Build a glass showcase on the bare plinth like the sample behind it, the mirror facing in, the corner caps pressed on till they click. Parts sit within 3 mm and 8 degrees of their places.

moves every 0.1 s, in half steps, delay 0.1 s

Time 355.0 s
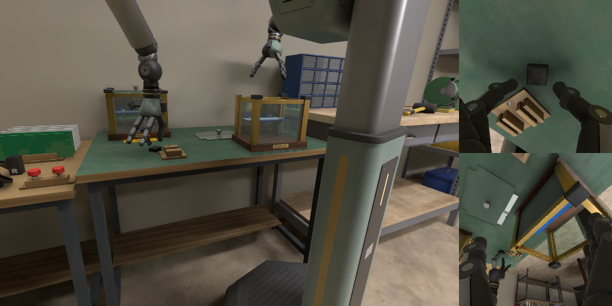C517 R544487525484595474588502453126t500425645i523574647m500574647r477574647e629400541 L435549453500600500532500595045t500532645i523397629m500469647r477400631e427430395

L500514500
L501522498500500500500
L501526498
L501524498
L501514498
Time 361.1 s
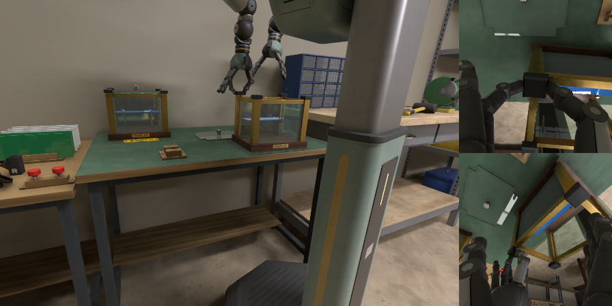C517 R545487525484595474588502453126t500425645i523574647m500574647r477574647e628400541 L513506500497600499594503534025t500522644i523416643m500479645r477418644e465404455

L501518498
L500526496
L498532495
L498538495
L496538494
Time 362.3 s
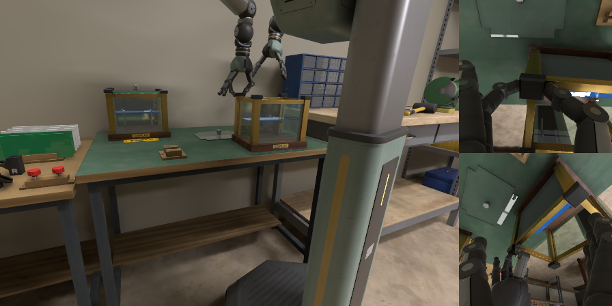C517 R545487525484595474588502453126t500425645i523574647m500574647r477574647e628400541 L514508500498600500594502534024t500518641i523416643m500476645r477421645e465406456

hold
hold
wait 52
R515500520506500496500 L496526494t500476490i500495497m500545476
R531500546513500491500 L496516494t500490497i500498499m500522494
R544498565519500489500 L496512494t500500499i500501500m500500501
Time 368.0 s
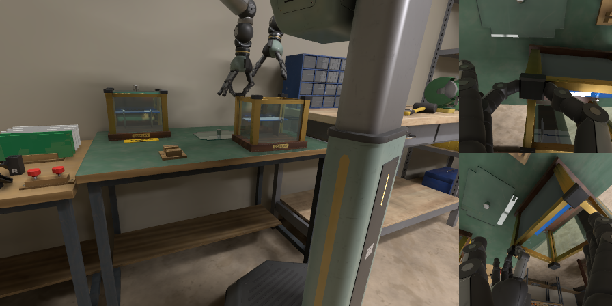C517 R546487526485596476588502453126t500425645i523574647m500574647r477574647e629400541 L514508500498600500594502534024t500518641i523416643m500476645r477422645e465406456

R551498575522500486500 L498508495t500500499i500502501
R553500576523500484500e504486495 L499506493m500500499
R551500575523500484500e502486496 L499502493t500501500i500502502m500501499
R538508556519500489500e498496499 L498500495t500504502i500498499m500499500r500496498
R526516534512500493500 L497494496t500506502i500497498m500498500
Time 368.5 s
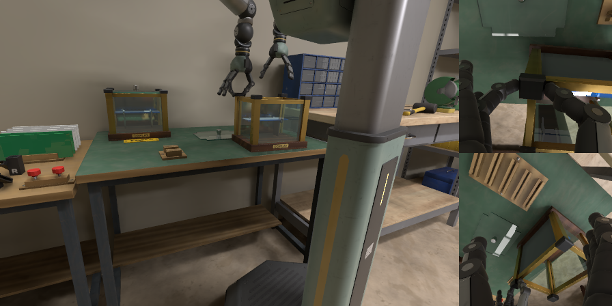C517 R558487545495600493588501453126t500425645i523574647m500574647r477574647e632398539 L513508500497600499594503534029t500519640i523417643m500473646r477422645e465406455

R511512514 L501468498t500507502i500496498r500496498
R504504502 L499446506503494499500e508450493
L476466531503470499500t500503501i500492495r500492496e509460495
L448500553503444499500t500504502i500489492r500486492e505504504
R499500497501500498500 L436526565501434498500t500504502i500489492r500485490e501538512
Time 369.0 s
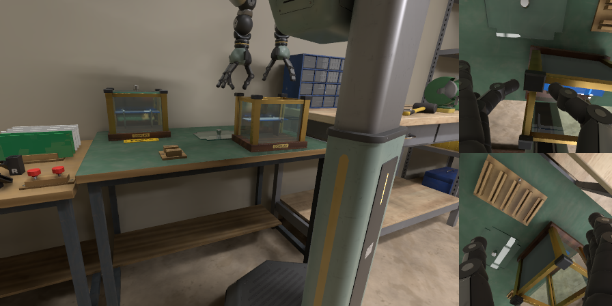C517 R563489553500600500588500453126t500425645i523574647m500574647r477574647e632398539 L511500503497600500590502543037t500526642i523413641m500471646r477417642e465398454

L435536567501434498500t500504502i500492494r500489492e506548516
L440550562501436498500m500499500r500492494e515552520
L447562557501442498500t500502501i500496496r500495495e520564523
L461576541502456501500i500496496r500497497
L473592525502470501500r500497497
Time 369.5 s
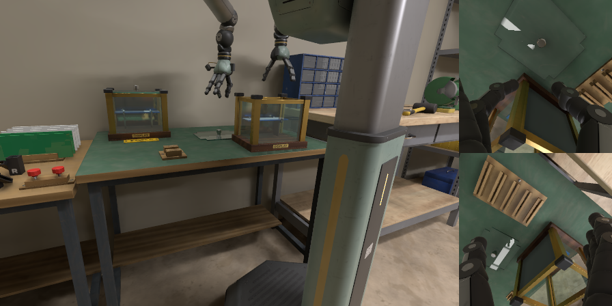C517 R563490553500600500588500453126t500425645i523574647m500574647r477574647e632398539 L495512521500600499549501587042t500531645i523402633m500470646r477399631e467411458

L484600510502484501500r500498498
L493604501i500496497
L499586497r500497498
L502568496r500497498
L502536496i500496496r500496496
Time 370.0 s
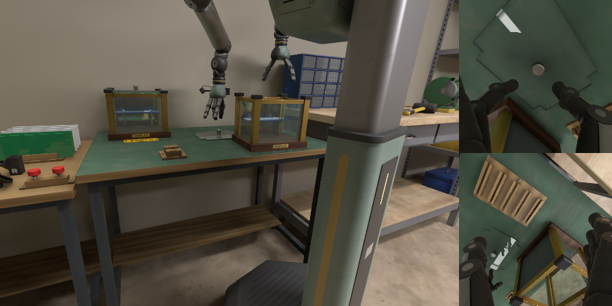C517 R563490553500600500588500453126t500425645i523574647m500574647r477574647e632398539 L491538525500600499535501594043t500531645i523402633m500470646r477401633e474430462

hold
L499498497i500496497r500497497
Li500497498r500498498
R499500497 Li500496497
hold
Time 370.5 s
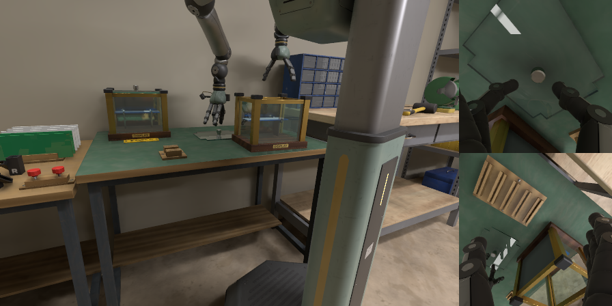C517 R563490553500600500588500453126t500425645i523574647m500574647r477574647e632398539 L491542526500600499536501593043t500531645i523399631m500470646r477400632e475433462

R497500496
hold
L500498496r500497498
R499498497
Lr500496496
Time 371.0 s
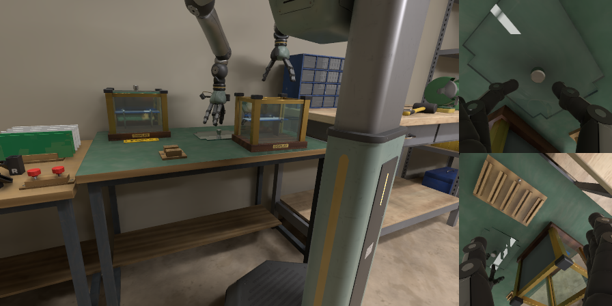C517 R563490553500600500588500453126t500425645i523574647m500574647r477574647e631398539 L491542525500600499536501593043t500531645i523397629m500470646r477401633e475433462

hold
L503506499t500497500m500503501r500498498
L506520501t500496499i500501501m500506499r500499500
L506530501t500485496i500505504m500521494r500504504
L504532500t500499500i500501500m500501500r500501500
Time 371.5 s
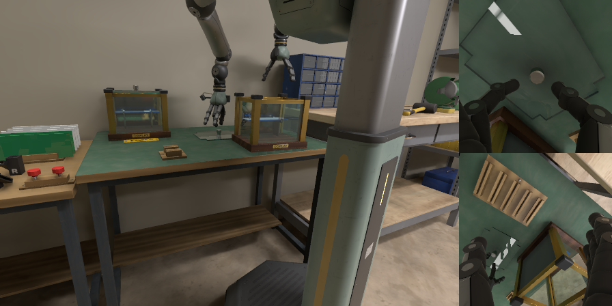C517 R563490553500600500588500453126t500425645i523574647m500574647r477574647e631398539 L491544526500600500536500593040t500530645i523397629m500472646r477397629e477435463

L501530498i500499499
L500530496r500497497
L500522496r500498498e515528496
hold
hold
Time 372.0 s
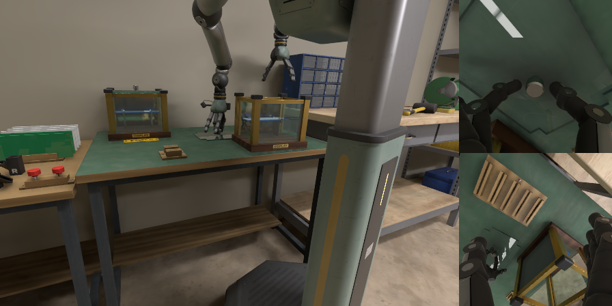C517 R563490553500600500588500453126t500425645i523574647m500574647r477574647e631398539 L492553526500600499536500593036t500528645i523397629m500474646r477401632e482442463

hold
Lr500497498
L500500496t500497500m500503500r500495496
Lt500495500m500504500
L500500496m500504500
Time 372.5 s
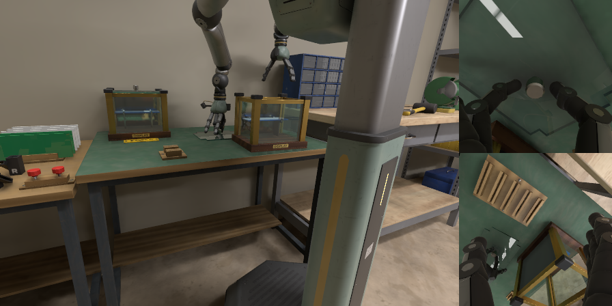C517 R563490553500600500588500453126t500425645i523574647m500574647r477574647e631398539 L492553526500600500536500593035t500527645i523397629m500475646r477399631e481443463

Lt500495500m500504500
Lt500495500m500504500
Lt500495500m500504500
Lt500495500m500504500
Lt500495500m500504500
Lt500495498i500501501m500508497
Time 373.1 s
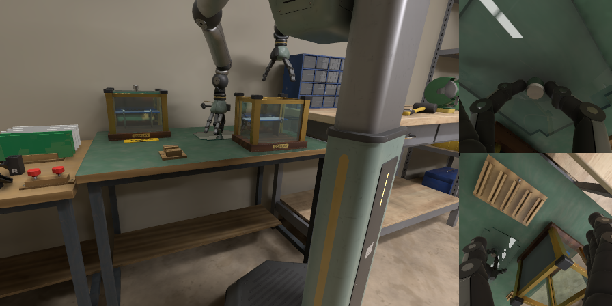C517 R563490553500600500588500453126t500425645i523574647m500574647r477574647e631398539 L492553526500600500536500593021t500519645i523397629m500481647r477399630e482443463

Lt500482492i500505504m500528487r500501501
Lt500471484i500506505m500543473r500504504
L499482497t500467480i500506505m500546467r500507506
L499452497t500467481i500506505m500547467r500508506
L499420497i500506505r500506505
L502394496i500507505r500506504
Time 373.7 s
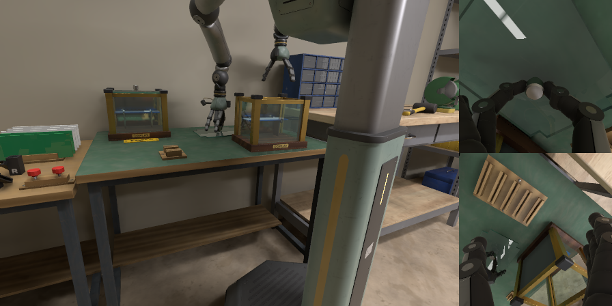C517 R563490553500600500588500453126t500425645i523574647m500574647r477574647e631398539 L492548526500600500536500593016t500517644i523405635m500483646r477406636e479440463

L502386496i500507504r500506504
L499386497i500507504
L500386500501500498500i500507504r500505503
L501390498i500507504
L502386496i500507504r500503502e494428493
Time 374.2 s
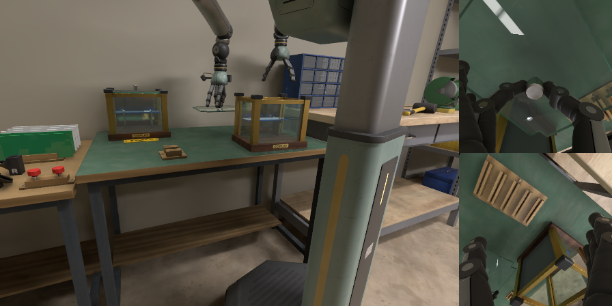C517 R563490553500600500588500453126t500425645i523574647m500574647r477574647e631398539 L492521526500600500536500593016t500517644i523414641m500483646r477413641e470421461

L505386494r500503501e503418493
L526404479500502500500e507416490
L558442457e504444491
L578472442500502500500r500504502e499474493
L587488437e507480499
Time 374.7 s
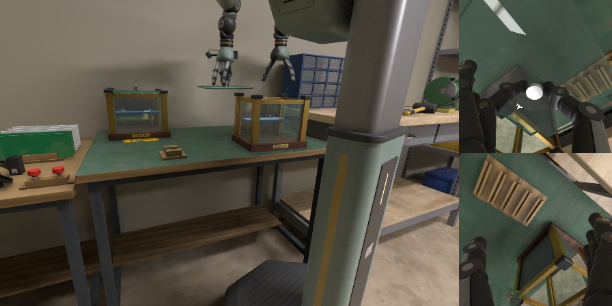C517 R563490553500600500588500453126t500425645i523574647m500574647r477574647e631398539 L500496521500600500537500593016t500517644i523421645m500483646r477417643e469401457

L588494436498502499500r500505502e516478503
L590496436498504499500e521486508
L591496435e522496510
L589494434500502500500e524502514
L589494434501504498500e530504516
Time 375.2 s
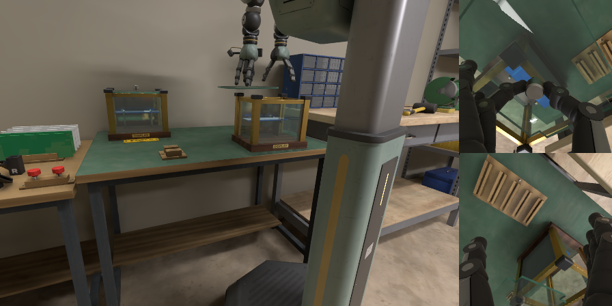C517 R563490553500600500588500453126t500425645i523574647m500574647r477574647e631398539 L525496504499600500539500592016t500517644i523421645m500483646r477423645e472397458

L587496437e533506518
L578500442498502499500e542506520
L558506457498502499500
L533510473
L513508486
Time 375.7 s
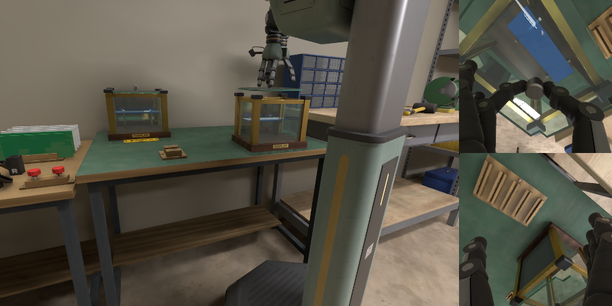C517 R563490553500600500588500453126t500425645i523574647m500574647r477574647e631398539 L545497490500600500541500591016t500517644i523421645m500483646r477423645e481398462

hold
L499498497
hold
hold
hold
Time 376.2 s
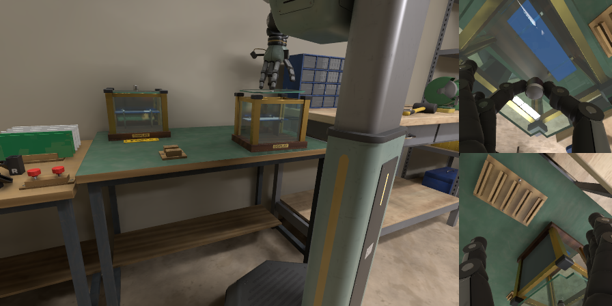C517 R563490553500600500588500453126t500425645i523574647m500574647r477574647e631398539 L545499489500600500541500591016t500517644i523421645m500483646r477423645e482400463

hold
L498500499499502502500
L498506499496502505500
L501506498
L502502496
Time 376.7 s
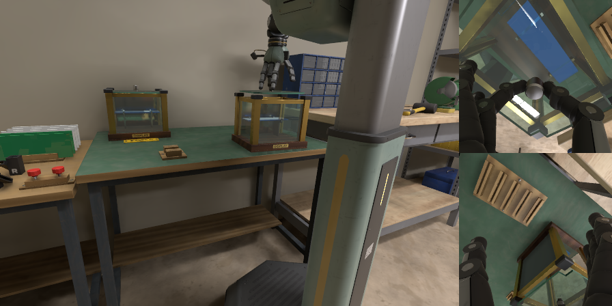C517 R563490553500600500588500453126t500425645i523574647m500574647r477574647e631398539 L545500490498600498542503591016t500517644i523421645m500483646r477423645e483400464

L500506496
L498512495
hold
L499500497
L501496498
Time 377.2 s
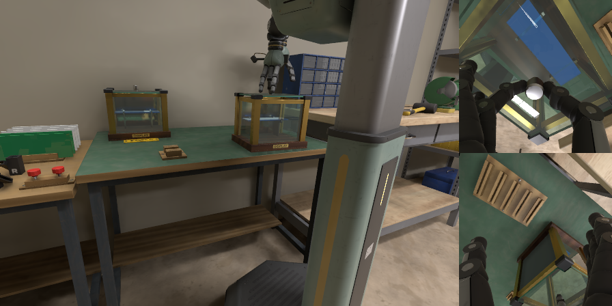C517 R563490553500600500588500453126t500425645i523574647m500574647r477574647e631398539 L545503490498600498542503591016t500517644i523421645m500483646r477423645e484402465

hold
hold
L499494497499500502500
L499502497
L500514496
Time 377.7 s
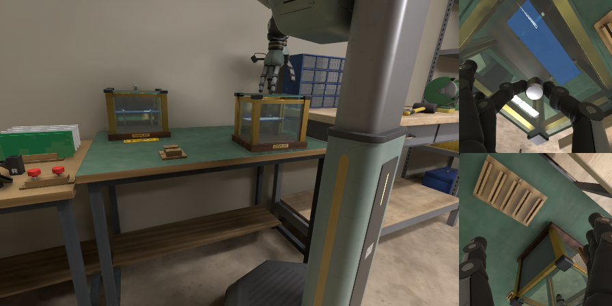C517 R563490553500600500588500453126t500425645i523574647m500574647r477574647e631398539 L545503490498600497542504591016t500517644i523421645m500483646r477423645e484402465

L501516494
L500506496
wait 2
L499502497t500483493m500527487
Lt500499500m500501500
L500500496t500501500m500500501
Lm500501500
Lt500501500m500501500
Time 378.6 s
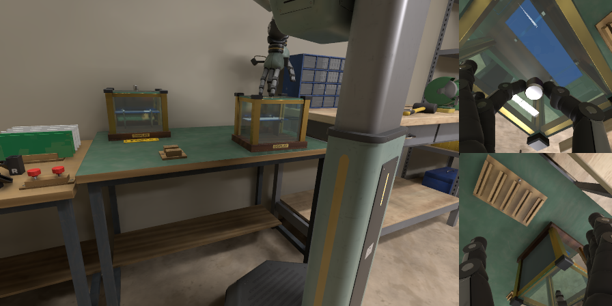C517 R563490553500600500588500453126t500425645i523574647m500574647r477574647e631398540 L545505490498600497542504591021t500519644i523421645m500480647r477423645e485404465

Lm500500499
L499498497t500505500i500498499m500496499r500498499
L499492497t500508500i500488493m500493499r500488494
L499470497t500509500i500483489m500493500r500483491
L496448494t500505501i500483489m500496501r500486492
L476444480i500487491r500487491e482444478
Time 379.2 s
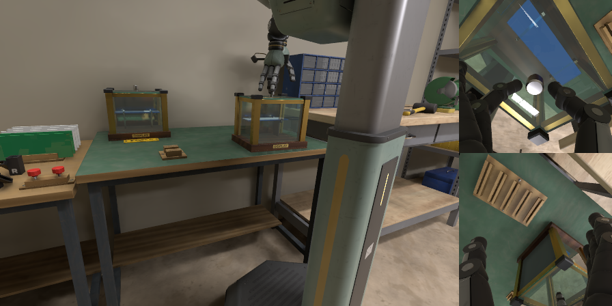C517 R563490553500600500588500453126t500425645i523574647m500574647r477574647e631398539 L545501490498600497542504591035t500527644i523409638m500474646r477410639e485402465

L456452462i500492494r500490492e461438466
L441466448e439460460
L430480438501500498500i500498498r500496496e425478453
L424486435r500498498e420488449
L426488436501500498500e425490444
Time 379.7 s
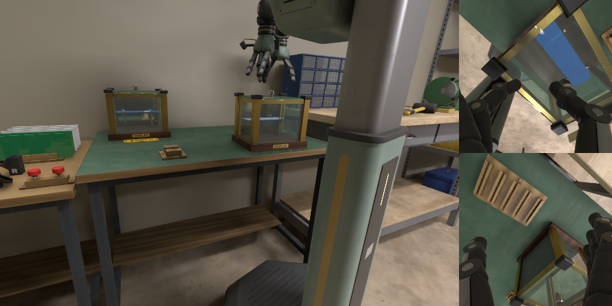C517 R563490553500600500588500453126t500425645i523574647m500574647r477574647e631398540 L531492478498600498542503591037t500528645i523399631m500473647r477399630e472390455

L430488438i500497498e426494441
L428488437e425496434
L428488437501500498500i500498498e430492423
L430490438
L443492448
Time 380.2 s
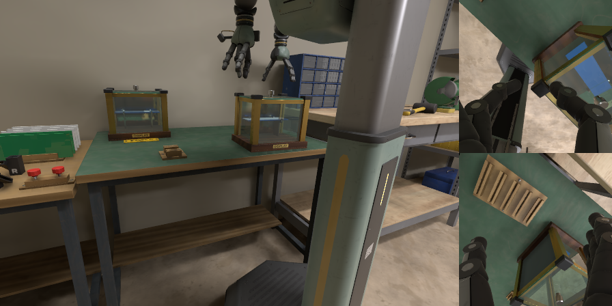C517 R563490553500600500588500453126t500425645i523574647m500574647r477574647e631398539 L513489463499600499542501591037t500528645i523398629m500473647r477398629e451388436

L457492460500500500500
L477496478
L493498492
hold
hold
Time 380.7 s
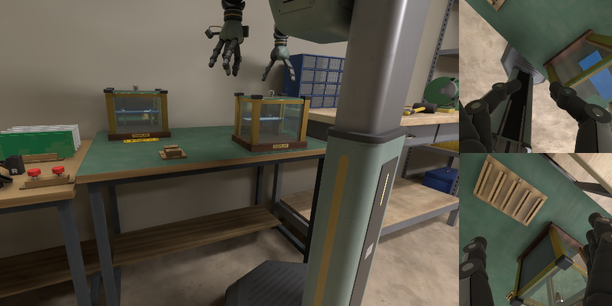C517 R563490553500600500588500453126t500425645i523574647m500574647r477574647e631398539 L503488454500600500542500591037t500528645i523397629m500473647r477398629e442388424

hold
hold
hold
hold
hold
